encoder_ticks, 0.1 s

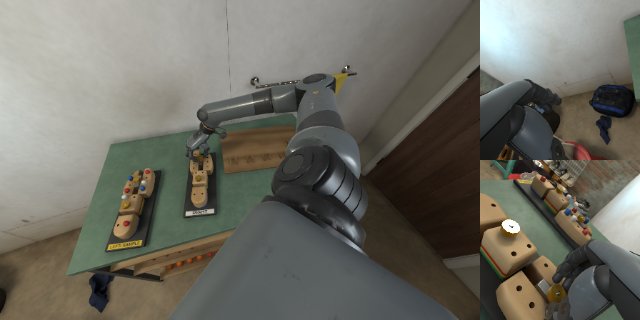R joints 42 84 -60 101 116 -43 -52, 535 -329 76, 0 0 -100, 47 88 0, 28, tips 16 24 124, 26 69 125, 6 70 125, -13 40 66. L joints -10 63 45 133 75 -98 20, 414 443 356, 0 0 -100, -100 0 0, 96, tips 17 13 122, 29 -106 123, 6 -107 125, -18 -107 121. Torso joints 658. Base. Head -52 50. Camera 97 -61 629, 39 -51 -77, -79 -61 0
2528,3008,1368,3196,3367,1559,1454,28,16,24,124,26,69,125,6,70,125,-13,40,66,1938,2762,2558,3557,2901,930,2274,96,17,13,122,29,-106,123,6,-107,125,-18,-107,121,658,0,0,2048,1454,2617

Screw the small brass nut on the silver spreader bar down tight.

2563,2893,1413,3034,3424,1286,1138,28,16,24,124,25,69,125,6,70,125,-13,40,66,1939,2763,2556,3555,2901,931,2273,96,17,13,122,29,-106,123,6,-107,125,-18,-107,121,658,0,0,2048,1454,2617
